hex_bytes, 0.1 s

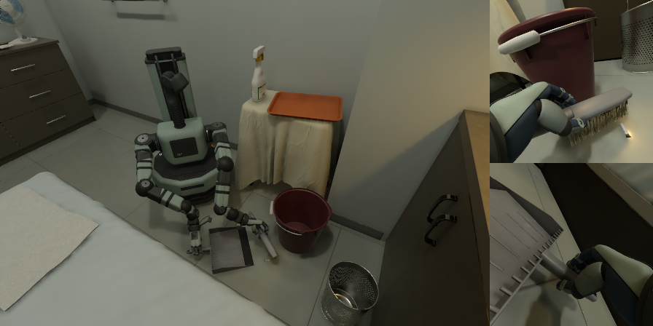R -294 1147 654, 6 98 -21, 10 -21 -97, 16, tips 11 20 104, 18 48 105, 3 50 105, -9 52 102. L 43 1085 703, 38 80 -46, -90 21 -38, 30, tips 12 -18 104, 16 -60 105, 3 -61 105, -11 -59 102. Camera 1191, -3 64 77, 100 5 0

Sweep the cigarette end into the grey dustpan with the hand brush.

8417EA8017F97FE8C8FC1800800800800800800800800800800800800800800800800800800D1D800800800800800800800800800800800800
